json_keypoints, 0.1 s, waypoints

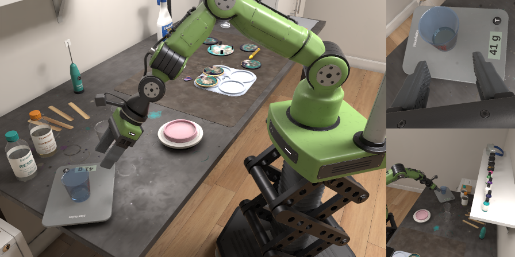R 620 0 122, 64 10 -76, 16 -99 0, 58. Camera 561 700 691, -20 -78 -59, -97 25 -1
{"arm": {"points": [543.3, -11.9, 213.1, 613.8, 38.8, 121.6, 625.9, -38.0, 121.5]}}

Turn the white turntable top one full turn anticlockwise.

{"arm": {"points": [464.7, -42.4, 219.0, 516.2, -25.0, 111.6, 519.0, -44.8, 111.5]}}
